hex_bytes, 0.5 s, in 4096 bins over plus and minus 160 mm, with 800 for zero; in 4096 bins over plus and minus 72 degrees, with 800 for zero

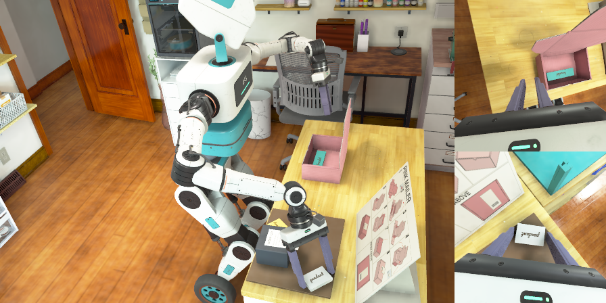R 144 1039 825, 19 91 -38, -90 0 -44, 88. L 312 923 1551, 14 94 -32, -37 -25 -89, 26. Base. Camera 1846, -6 57 82, 99 11 0

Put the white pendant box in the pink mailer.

800800800800800800782800800800800800800CCA800800800
